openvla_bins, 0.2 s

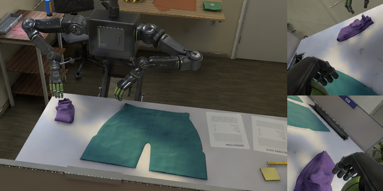R -486 -10 1990, 3 92 38, 24 37 -90, 50, tips 15 14 124, 21 80 125, 4 79 125, -12 80 122, -27 82 109. L -112 0 1905, -3 81 59, 91 -22 36, 49, tips 15 -15 124, 21 -79 125, 4 -79 125, -12 -79 122, -27 -81 110. Base. Camera 2027, 4 -80 -60

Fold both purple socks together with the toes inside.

128 131 133 128 128 128 133 128 128 128 128 128 128 128 128 128 128 128 128 128 128 128 128 128 128 128 128 128 131 128 128 128 128 128 128 128 128 128 128 128 128 128 128 128 128 128 128
